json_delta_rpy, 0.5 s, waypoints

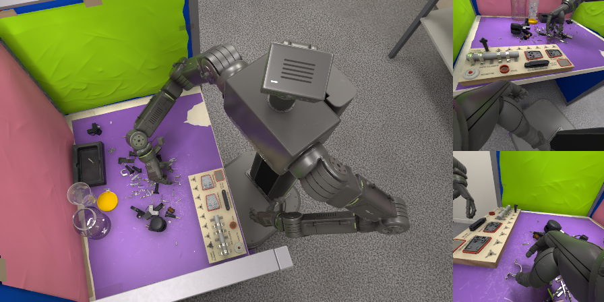R 333 -175 44, -46 36 -81, 61 80 0, 20, tips 13 17 104, 13 62 106, 6 37 62, -8 34 55, -17 33 50. L 120 127 41, -48 -49 -73, -88 30 38, 81, tips 13 10 103, 18 -89 104, 3 -90 105, -11 -90 102, -24 -88 86. Base. Camera 457 249 1385, -25 -26 -93, -79 61 4

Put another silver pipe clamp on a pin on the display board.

{"right": {"position": {"x": -15.9, "y": 11.9, "z": -33.3}, "rotation": {"roll": 0.8, "pitch": 1.3, "yaw": -0.5}, "thumb": {"thumb_x": -0.5, "thumb_y": -0.4, "thumb_z": 0.6}, "index": {"index_x": -0.1, "index_y": -0.3, "index_z": 0.0}, "middle": {"middle_x": 0.0, "middle_y": 0.1, "middle_z": 0.2}, "ring": {"ring_x": -0.1, "ring_y": 0.5, "ring_z": -0.4}, "little": {"little_x": 0.2, "little_y": 0.0, "little_z": 0.1}}, "left": {"position": {"x": -0.1, "y": 0.1, "z": 0.0}}, "base": {"forward": -0.1, "left": -0.1, "turn_left": 0.0}}
